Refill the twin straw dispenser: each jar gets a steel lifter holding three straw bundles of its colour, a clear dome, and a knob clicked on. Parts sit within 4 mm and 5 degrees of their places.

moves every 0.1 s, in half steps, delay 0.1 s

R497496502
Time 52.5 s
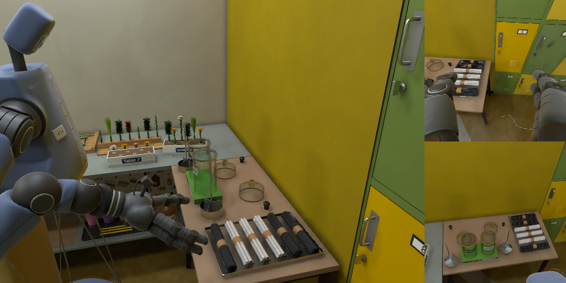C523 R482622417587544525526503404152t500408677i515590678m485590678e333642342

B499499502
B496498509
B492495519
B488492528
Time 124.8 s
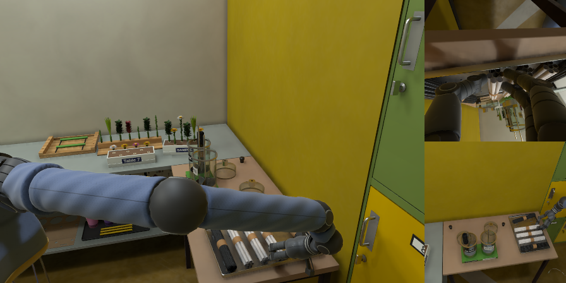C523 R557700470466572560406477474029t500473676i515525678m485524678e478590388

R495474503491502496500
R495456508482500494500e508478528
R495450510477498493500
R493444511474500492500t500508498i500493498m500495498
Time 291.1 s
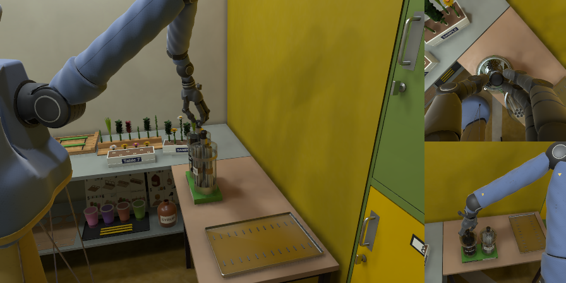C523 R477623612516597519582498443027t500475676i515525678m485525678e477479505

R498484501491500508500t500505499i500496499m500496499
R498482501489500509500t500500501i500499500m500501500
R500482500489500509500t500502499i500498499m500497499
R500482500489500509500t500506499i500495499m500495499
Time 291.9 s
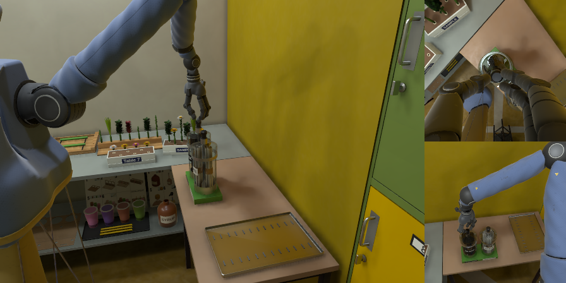C523 R477618612505600507582500443021t500478676i515521678m485521678e475477509

hold
hold
Rt500505500i500495500m500495500
hold
Rt500506500m500495500
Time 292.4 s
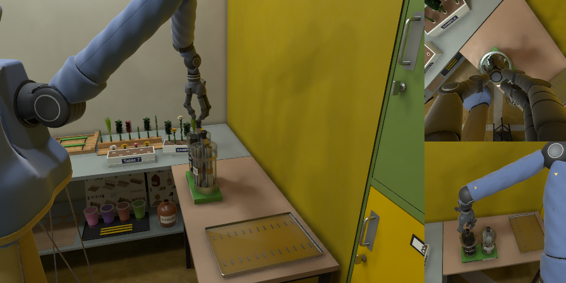C523 R478617612504600506582500443020t500478677i515521678m485521678e474476510

Rt500505500i500495500m500495500
Rt500505500i500495500m500495500
Ri500495500
Rt500505498i500496499m500496499
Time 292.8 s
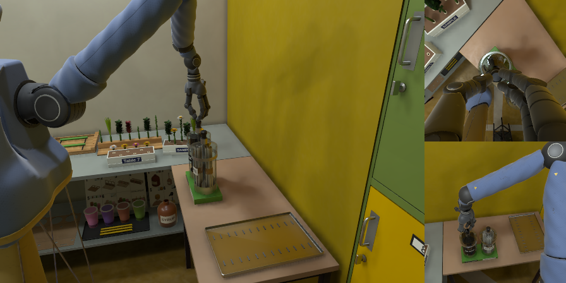C523 R478617612505600506582500443008t500485677i515515678m485515678e474476510

Rt500501500i500498500m500498500
Rm500499500
R497500499
R497504499
R497506499
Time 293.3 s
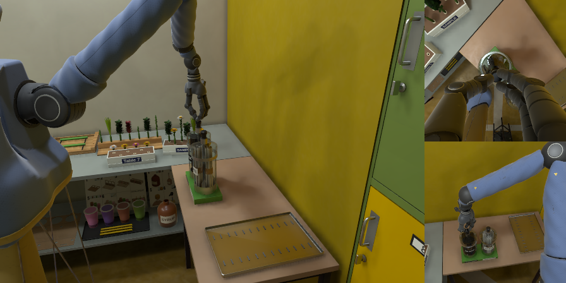C523 R478618612505600506582500443003t500486677i515512678m485512678e474476510

R499510498
R499514498m500502502
R497520499m500504503
R497524499
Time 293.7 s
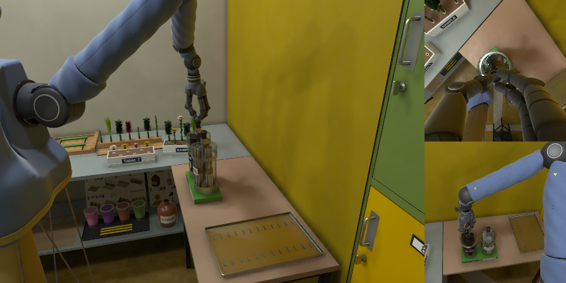C523 R478618612505600506582499443002t500486677i515512678m485509675e475477511

R497528499m500506504
R498530501m500507505
R498532501m500507506
R498534501501500502500m500509505
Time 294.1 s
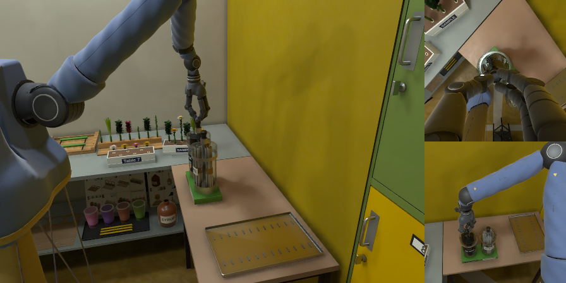C523 R478619612505600506582499443002t500486676i515512678m485510675e475477512

Rt500503499i500497499m500505503
Rt500506498i500495498m500502502
Rt500504499i500496499m500503503
R497528499m500502503
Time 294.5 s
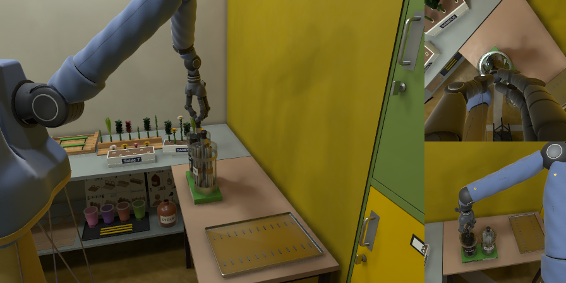C523 R478619612505600506582500443002t500487676i515513678m485511674e475478512

R497522499
R497516499
R497508499
R497502499
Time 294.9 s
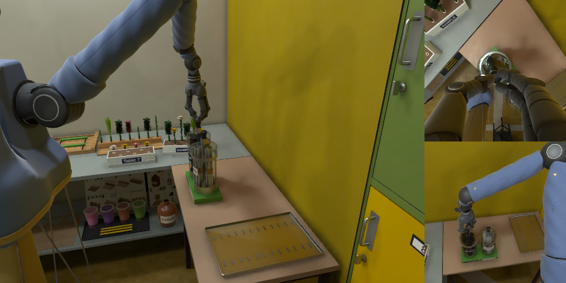C523 R478619612504600506582500443002t500487676i515513678m485511674e475478512

R496496500
R494494499
R496494498t500499500i500500499m500503502
Rt500491501i500508501m500509502
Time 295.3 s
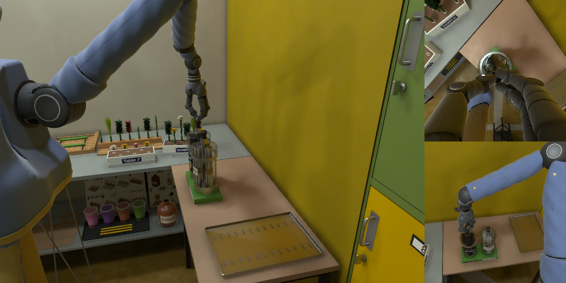C523 R478618613504600506582500443000t500490675i515509677m485511676e475477511

Rt500483501i500516501m500515502
Rt500482501i500518501m500515501
Rm500512501
Rm500506500
